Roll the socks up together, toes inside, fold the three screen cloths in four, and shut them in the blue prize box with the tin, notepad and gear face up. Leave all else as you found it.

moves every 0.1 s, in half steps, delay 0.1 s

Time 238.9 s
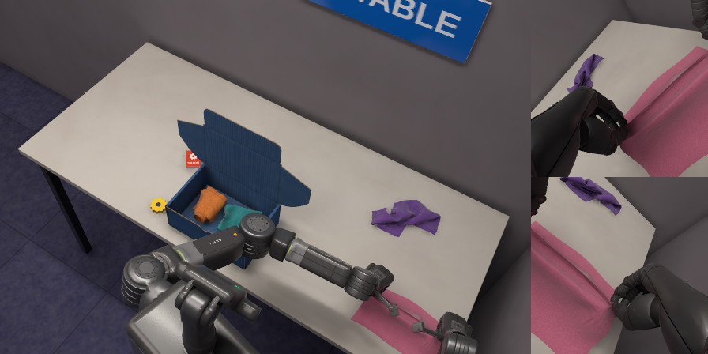C554 R638858375501600502545498589000t515548621i522558625m504555624r488553622l472555609e598805280 L596858407501600501427502432000t516455622i520442625m504445623r487447622l472444609e505807425

R497466500 L497466500e503478503
R497486500 Le501496499
hold
hold
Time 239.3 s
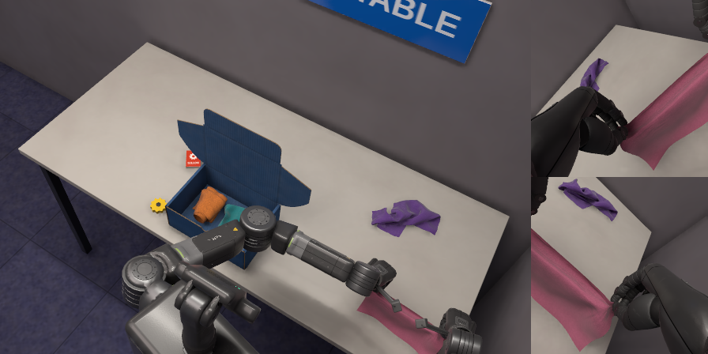C554 R638853375501600502545498589000t515548621i522558625m504555624r488552622l472554609e598804280 L596853407501600501427502431000t516455622i520442625m504445623r487447622l472444609e506804425

hold
R496494501 L494494500
R487478501 L486478500
R477460506 L476460504
R470452507501498499500 L469452506e489464525
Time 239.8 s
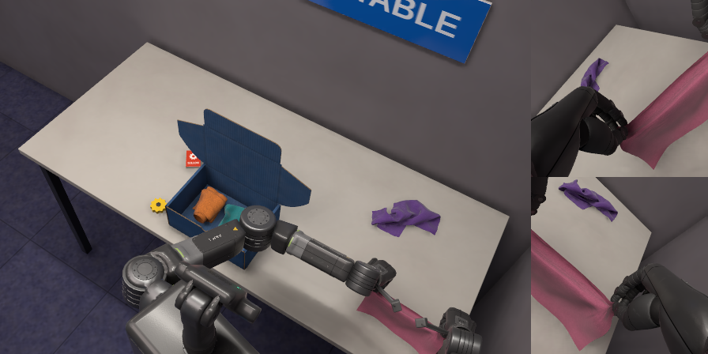C554 R636850376501600502545498589000t515548621i522558625m504555624r488552622l472554609e598803280 L595850406501600501427502432000t516455622i520442625m504445623r487447622l472444609e505803427

R467454510 L466456509500498500500
R467464510500498500500 L465464510
R466474511 L463476509500498500500
R463484514500498500500 L462486510500498500500e482482524
